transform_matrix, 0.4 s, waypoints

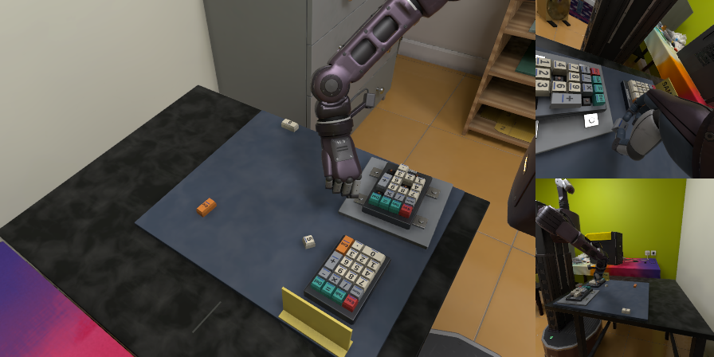R 358 -142 73, 7 -6 -100, -73 68 -9, 7, tips 15 24 91, 15 50 92, 6 37 57, -8 35 51, -18 33 47. Base. Camera 152 353 665, 43 -54 -72, -82 -56 -6
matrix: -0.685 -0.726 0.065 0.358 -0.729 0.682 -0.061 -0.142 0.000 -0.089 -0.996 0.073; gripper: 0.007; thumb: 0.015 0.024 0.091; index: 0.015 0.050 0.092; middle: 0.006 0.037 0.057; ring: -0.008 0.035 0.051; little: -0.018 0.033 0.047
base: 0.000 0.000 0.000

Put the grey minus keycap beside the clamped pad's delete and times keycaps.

matrix: -0.155 -0.988 0.006 0.319 -0.988 0.155 0.002 -0.170 -0.003 -0.005 -1.000 0.080; gripper: 0.000; thumb: 0.014 0.027 0.090; index: 0.016 0.047 0.091
